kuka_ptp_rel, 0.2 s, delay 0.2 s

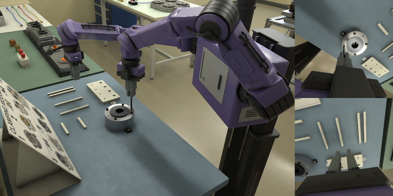R joints 86 39 109 61 -54 -129 -132, 629 -324 123, -1 -1 -100, 32 -95 0, 22. L joints 145 -9 49 90 -2 -73 124, 422 -76 151, 0 0 -100, 73 -69 0, 4. Torso joints 707. Base. Camera 593 786 680, -22 -82 -53, -97 25 2

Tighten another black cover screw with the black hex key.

R: PTP_REL {A1 -0.06, A2 0.13, A3 0.03, A4 0.15, A5 -0.02, A6 0.06, A7 -0.02}
L: PTP_REL {A1 -0.46, A2 -0.45, A3 -0.16, A4 0.10, A5 -0.39, A6 0.84, A7 0.14}
L: GRIP(0.0)
